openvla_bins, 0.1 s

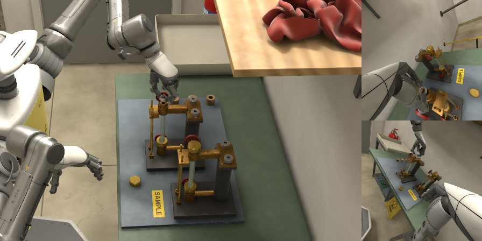R -287 156 1531, -5 73 68, 85 -33 41, 104, tips 9 -10 133, 25 112 135, 7 113 135, -11 113 131. L -56 -73 1812, -4 73 68, -82 -41 39, 7, tips 17 -35 122, 18 -69 123, 7 -48 72, -11 -45 64. Base. Camera 1472, 5 -73 -68

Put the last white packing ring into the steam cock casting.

128 128 128 128 128 128 255 128 128 128 128 128 128 128 128 128 128 128 128 128 130 130 128 128 128 0 128 128 128 128 128 128 128 128 128 128 128 128 128 128 128
